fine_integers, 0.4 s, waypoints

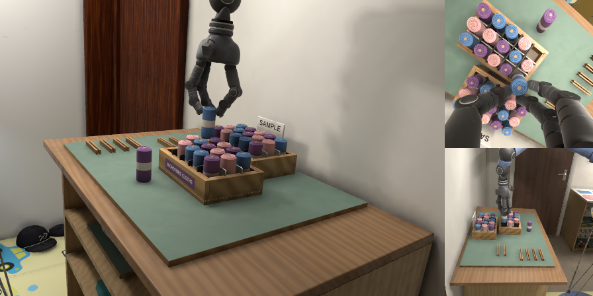R 727 -8 172, -6 -1 -100, -76 65 4, 16, tips 0 -24 176, 15 25 178, -15 4 177. Base. Camera 479 -918 339, 29 92 -28, 96 -28 8
72723,-824,17219,12876,-28061,-226,1617,0,-2426,17590,1517,2477,17845,-1517,405,17683,0,0,0

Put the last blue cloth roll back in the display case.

72719,-770,12901,12881,-28083,-224,106,0,-1845,17404,1517,1644,17625,-1517,278,17640,-2,-2,1
